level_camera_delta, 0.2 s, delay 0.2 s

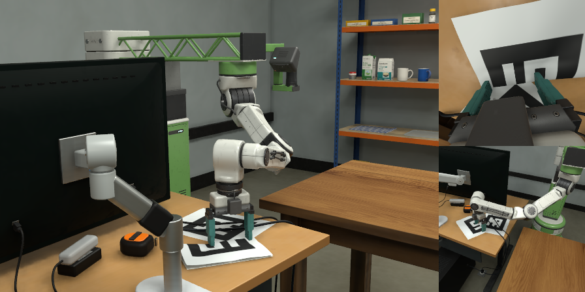R 19 497 1227, 0 100 1, -95 0 -32, 94. Camera 1250, 0 20 98, 100 2 0

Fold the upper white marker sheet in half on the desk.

R500497500500500500501
